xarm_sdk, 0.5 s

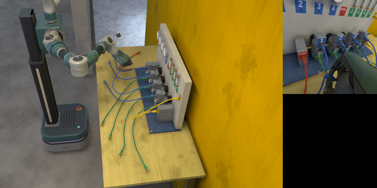R 529 -196 154, 26 27 -93, 72 -69 0, 1, tips 18 35 106, 18 57 108, 7 45 62, -10 43 55, -22 42 50. Base. Camera 345 -1707 1295, 14 72 -68, 99 -15 5
arm.set_servo_cartesian([529.1, -196.5, 154.5, -179.9, -22.2, 46.3])
arm.set_gripper_position(9)
arm.move_thumb(17.8, 35.2, 106.0)
arm.move_index(18.4, 57.2, 108.0)
arm.move_middle(6.6, 45.4, 62.3)
arm.move_ring(-9.9, 43.0, 55.3)
arm.move_little(-22.0, 41.9, 50.3)
base.move(0.0, 0.0, 0.0)

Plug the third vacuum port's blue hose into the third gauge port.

arm.set_servo_cartesian([616.2, -220.6, 191.1, -180.6, -21.8, 21.7])
arm.set_gripper_position(3)
arm.move_thumb(18.0, 44.7, 101.0)
arm.move_index(20.4, 47.2, 102.1)
arm.move_middle(6.6, 45.2, 61.9)
arm.move_ring(-10.1, 42.5, 55.5)
arm.move_little(-21.5, 41.6, 50.6)
